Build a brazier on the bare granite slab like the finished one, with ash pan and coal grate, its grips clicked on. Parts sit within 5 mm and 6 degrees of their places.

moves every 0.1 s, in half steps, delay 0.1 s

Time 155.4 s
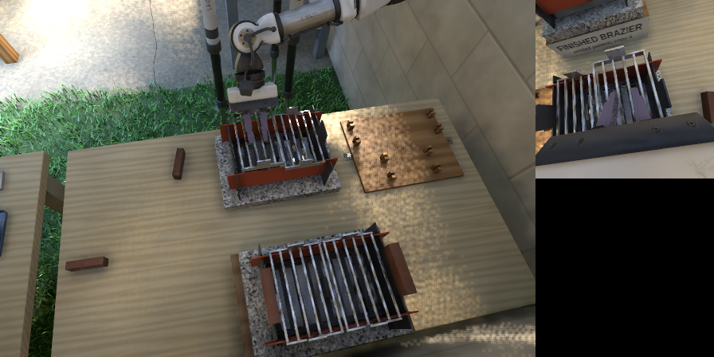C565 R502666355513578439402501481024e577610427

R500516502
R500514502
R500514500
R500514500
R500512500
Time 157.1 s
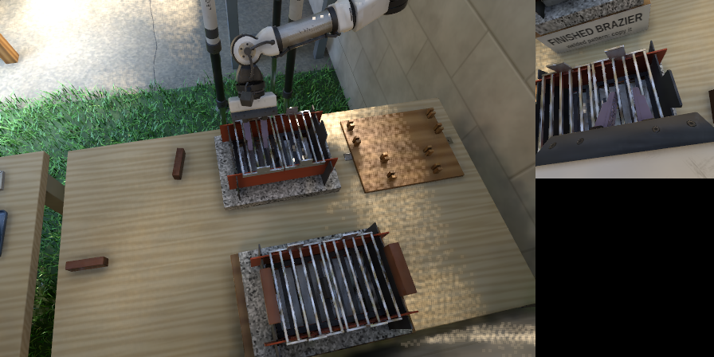C565 R502674355512578439402501481028e577614426

hold
R500494500
R498474500
R496448500
R486428504500502500500
R466424505498504500500
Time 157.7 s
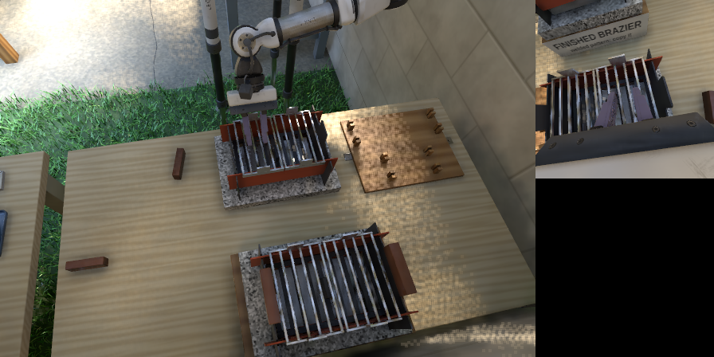C565 R502667355512578439402500481028e577611426

R436442510496506500500
R411470513496506498500e446468442
R399498516496508500500e432478432
R399518516494508500500
R403534517494508500500
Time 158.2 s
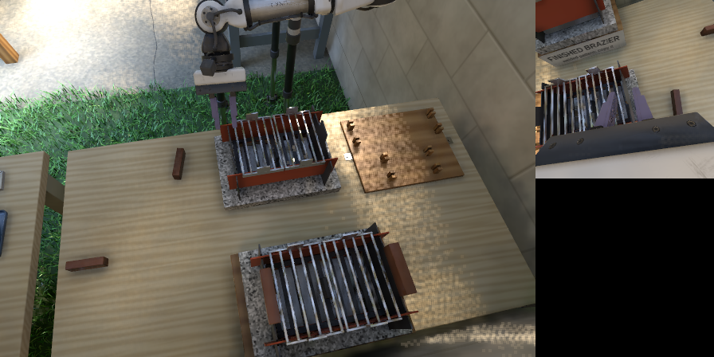C565 R481657359509576435401500487028e566603416

R407546515496508500500
R413556515496508500500
R417564515496506500500
R421568513496506500500
R426570511496506502500
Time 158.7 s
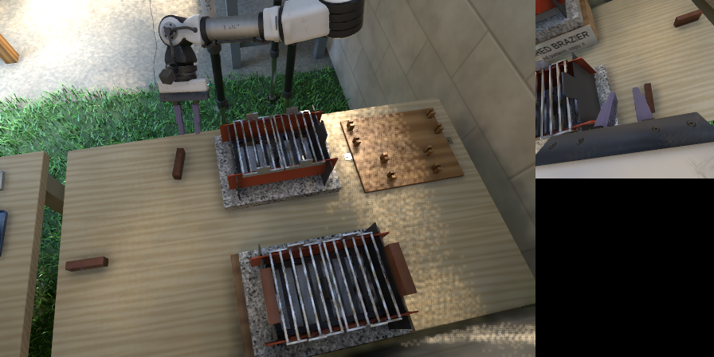C565 R457672362505573432400501493028e544608398

R431566514496506502500
R440558512498506500500
R454542508498506500500
R470528505
R486514504
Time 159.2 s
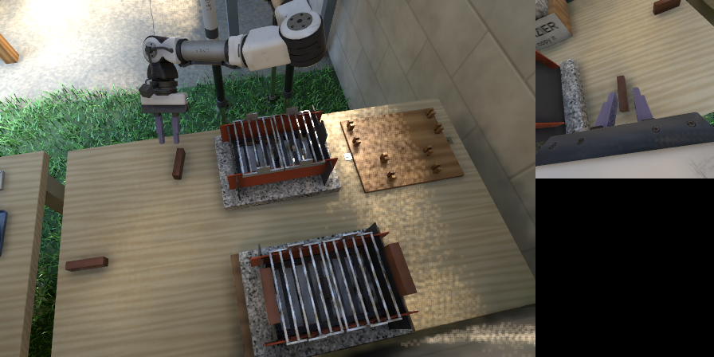C565 R442687365501571429400500498028e526619388

hold
hold
R510514486500504500512
R519532473500506500500e522504507
R523542465500506500500
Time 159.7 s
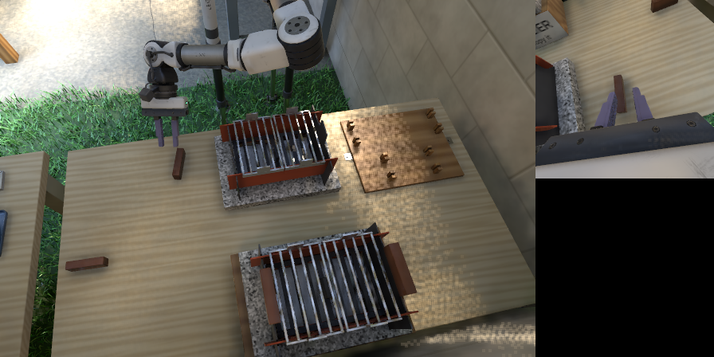C565 R442690363500571429400500500028e525620388

R521542467500506500500
R515540477500504500500
R506538488
R502536492500502500500
R500532496
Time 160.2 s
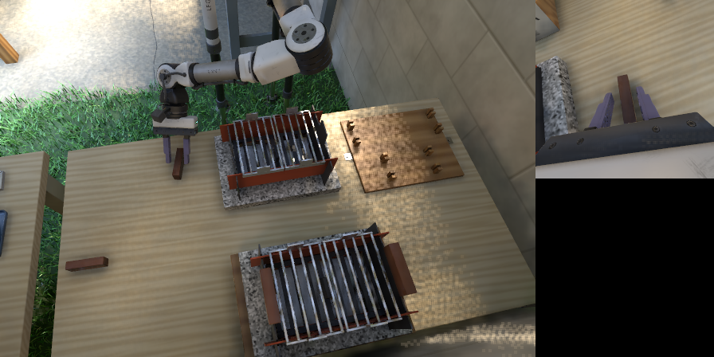C565 R446701357498571429400500504040e530625389

R500520498
hold
R500500500
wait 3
R500500500500500500460
hold
hold
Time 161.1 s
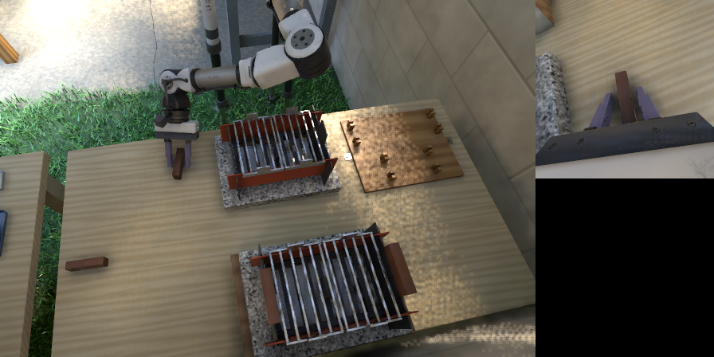C565 R446704357497571429400500504040e530628389

hold
hold
hold
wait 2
R500478500
R504454500e506464504
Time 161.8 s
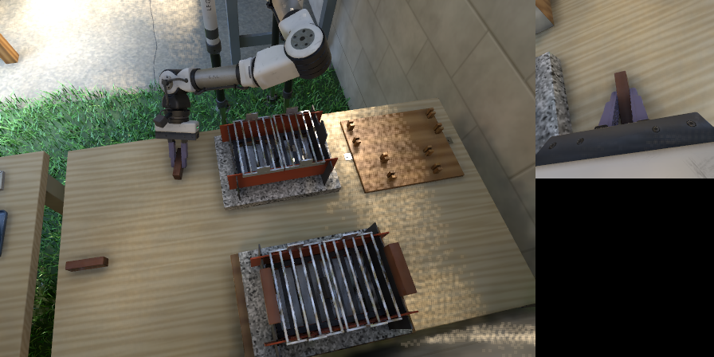C565 R446704357497571429400500504019e530628389

R514432498500498500500
R526420497500494500500
R546418496500492500500
R560420496500490500500
R568422494500488500500e557446540
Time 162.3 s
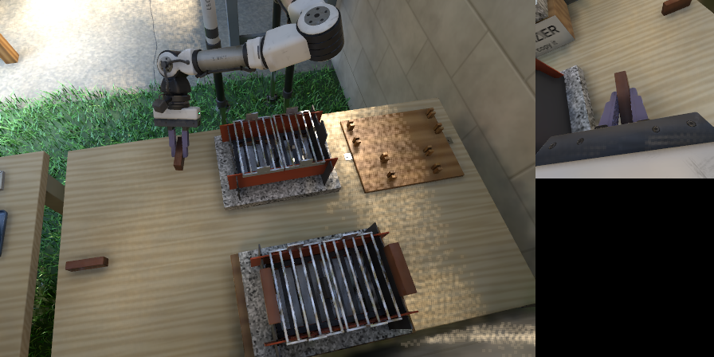C565 R451687356499571429400500501019e537616392

R570424494500488500500e556444546
R570424494500488500500
R570424494500488500500
R570424494500488498500e560494546
R568430494500488498500e556506544
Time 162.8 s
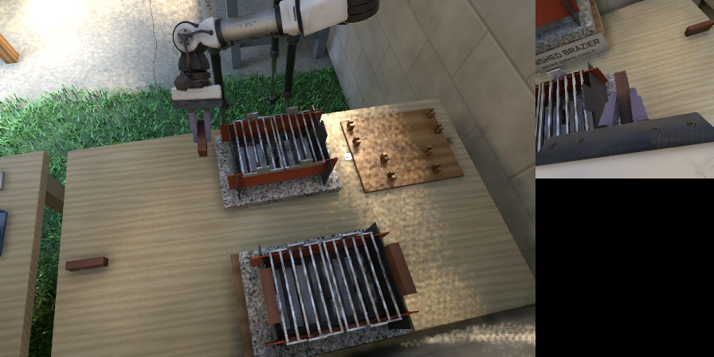C565 R470666355507571430401500490019e553602405

R564456494500488500500e547498542
R556482496498490500500
R534510497
R512528498500498500500
R502524498
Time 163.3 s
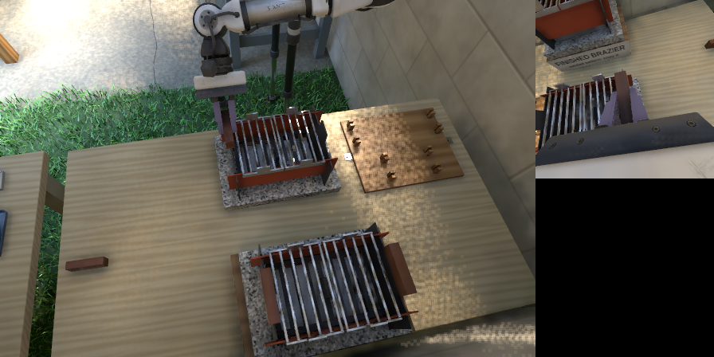C565 R485657354513571430402500482019e565603415

hold
hold
hold
hold
R500502496
R502504494502500500500
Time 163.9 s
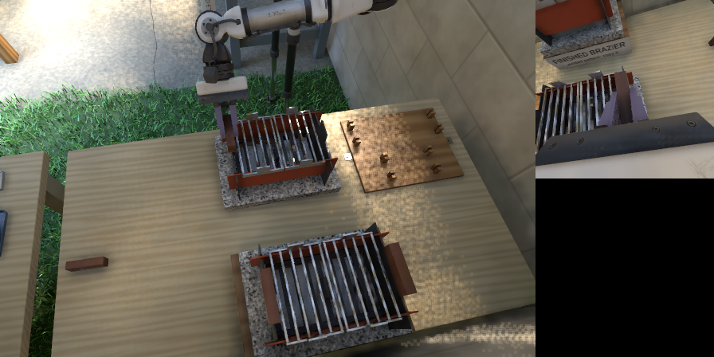C565 R486660354513571431402500481019e565604414

R502506492
R502508492
R500510496
R500510500
R500512502
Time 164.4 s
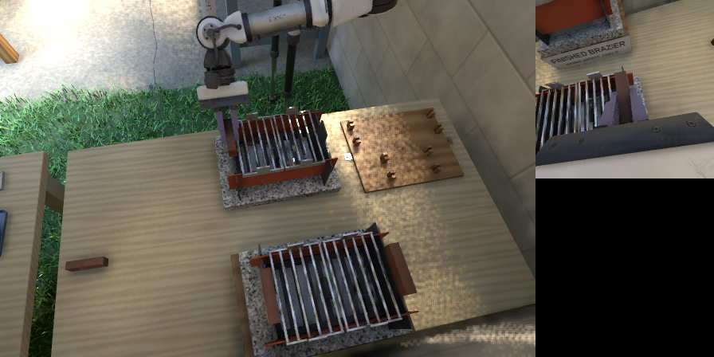C565 R486662352513571431402500481019e565606414

R500512500
R500510500
R500510500
R500512500
R500512500
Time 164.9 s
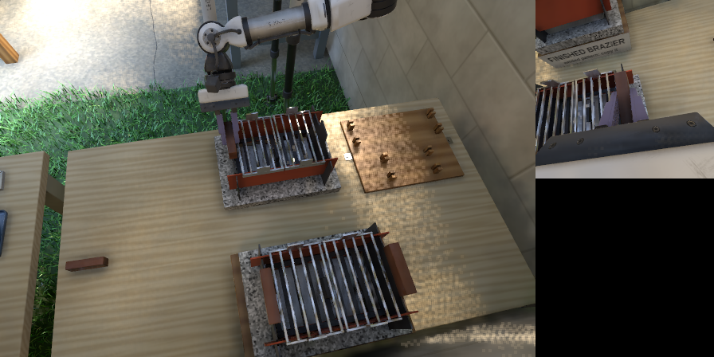C565 R486665352513571431402500481019e565607413

R500510500
R500510500
R500512500
R500516500
R500522500
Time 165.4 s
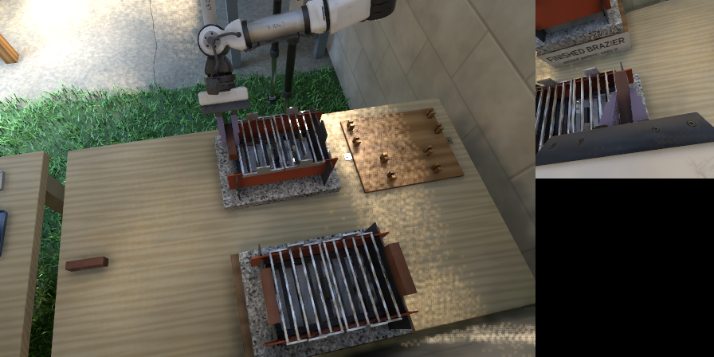C565 R486666352514571430402500481019e564608412

R500526500
hold
hold
R502518500
R502510500
R500504500
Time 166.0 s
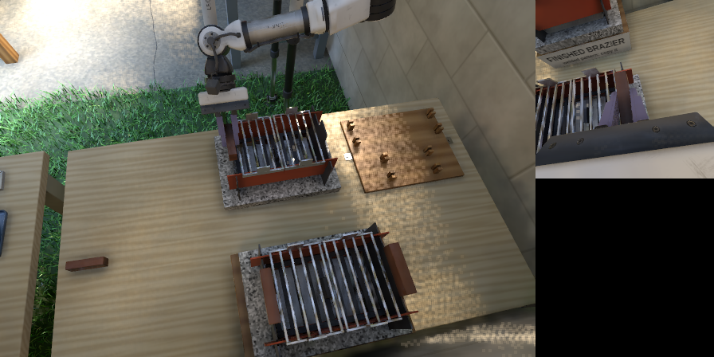C565 R486667352514570430402500481019e564609412

R500496500
hold
hold
R500498500
R500498500500500500500
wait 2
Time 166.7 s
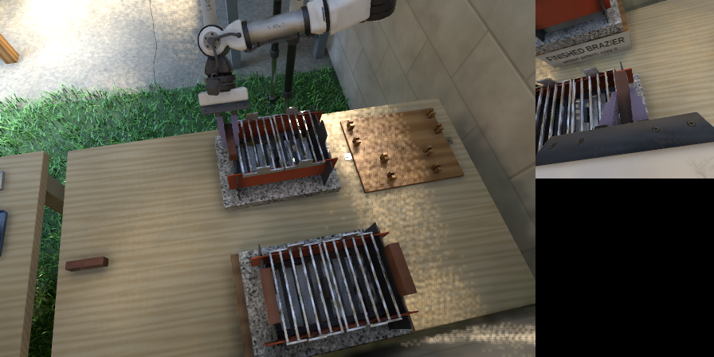C565 R486667352513571431402500481019e564609412

R500500500500500500521
hold
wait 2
R500500502
hold
hold
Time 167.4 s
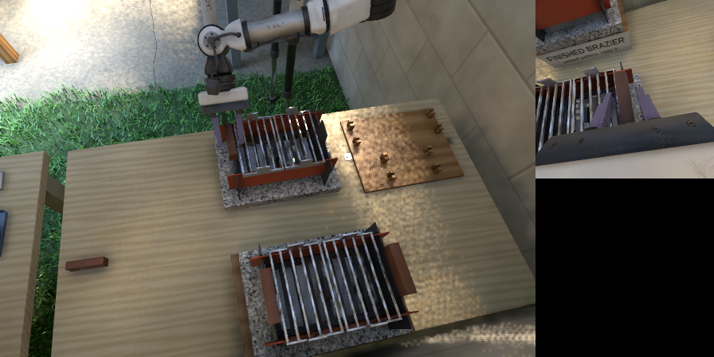C565 R486666352513571431402500481040e564608412

R500484500502500500500
R500462498
R492440492500504500500
R479430485500510500500
R459436473500518500500
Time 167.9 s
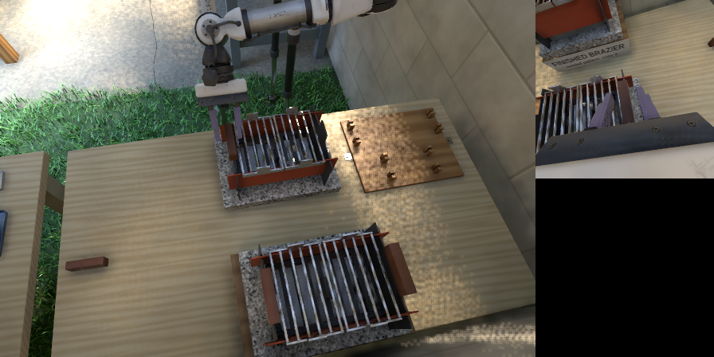C565 R485657351512571431401500483040e564605414

R443454458500528500500
R436488452500532500500
R438522454500530500500
R443546460498528500500
R453554466498524500500
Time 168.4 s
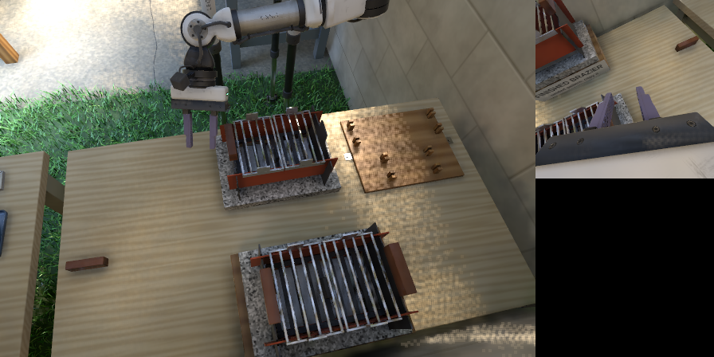C565 R469653340495572431400501508040e559605409

R465548477500518502500
R475536483500512502500
R486522492
R496508498500502500500
hold
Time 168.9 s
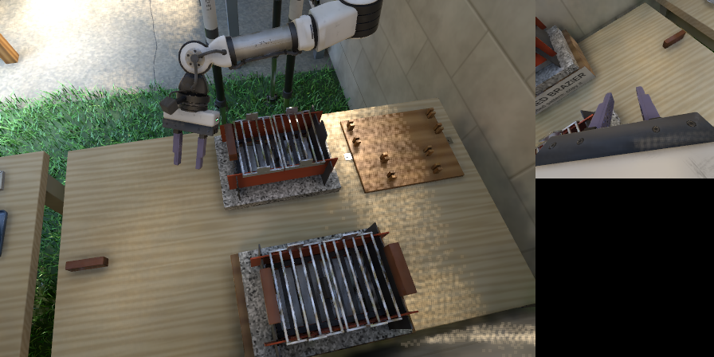C565 R462662335486571431402500520040e556613404

hold
hold
B500498500
B500493500
B500488500
B500482500
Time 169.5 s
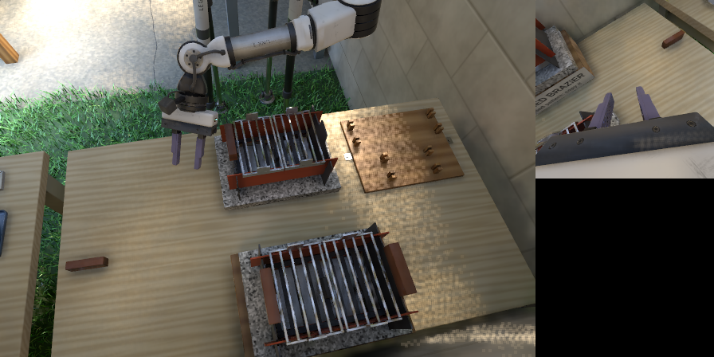C565 R461662335486571431402500520040e555613403

B500477500
B500473500
B500469500
B500465500
B500462500
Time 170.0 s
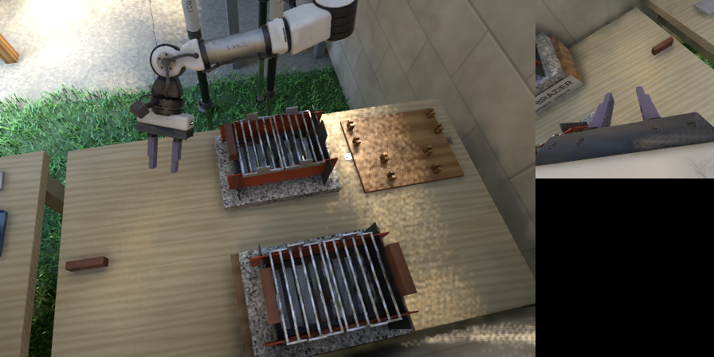C565 R447662332486571431402500520040e542613401

B500460500
B500459500
B500458500
B500458500
B500459500
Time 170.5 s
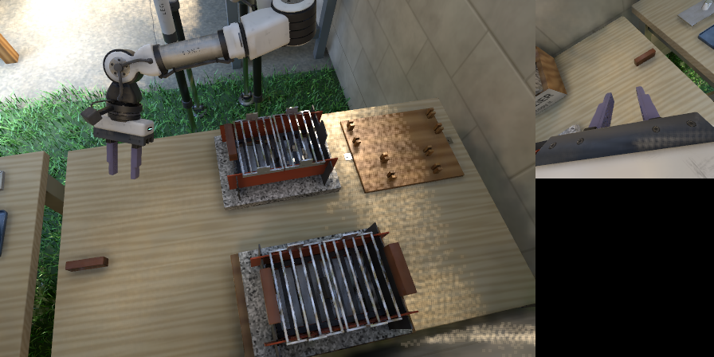C565 R425662328486571432402500520040e521613397

B500460500
B500462500
B500465500
B500469500
B500473500
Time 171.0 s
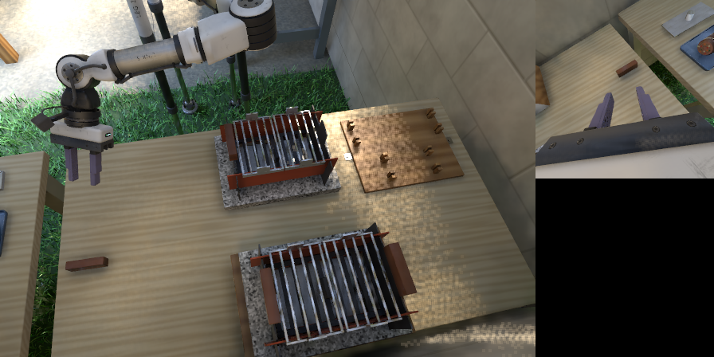C565 R404662324486571432402500520040e500613393

B500477500
B500482500
B500487500
B500493500
hold
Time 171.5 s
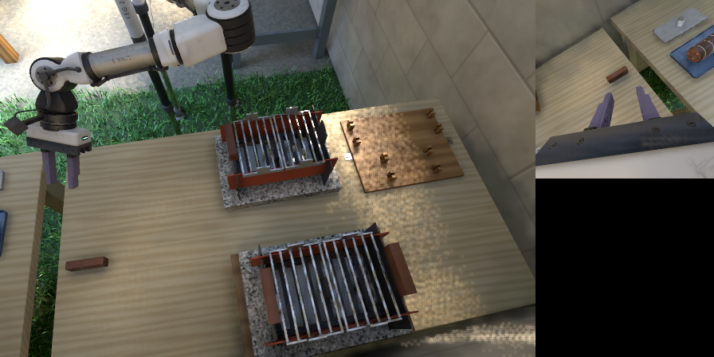C565 R394662322486571432402500520040e488613391

hold
R502506492500508500500
R503512484500516500500
R507520476500524500500
R507524472500532500500
